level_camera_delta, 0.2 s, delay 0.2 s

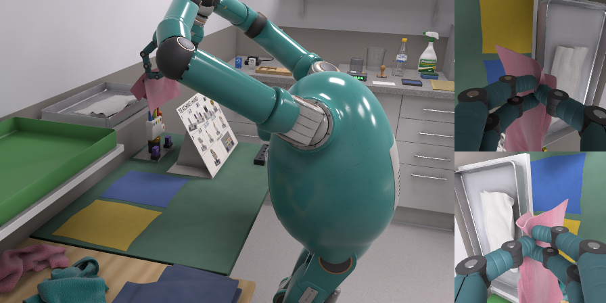R -160 295 1553, -45 88 14, 84 47 -25, 0, tips 0 -3 141, 12 9 144, -12 2 145. L -205 301 1374, -44 89 12, -85 -46 26, 0, tips 0 13 142, 12 -2 141, -12 4 144. Base. Camera 776, 1 36 93, 100 -3 0

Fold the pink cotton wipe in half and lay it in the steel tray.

R465483515500500500500t500518488i500486493m500482489 L464484515500500500500t500481490i500508496m500518490 B500500500
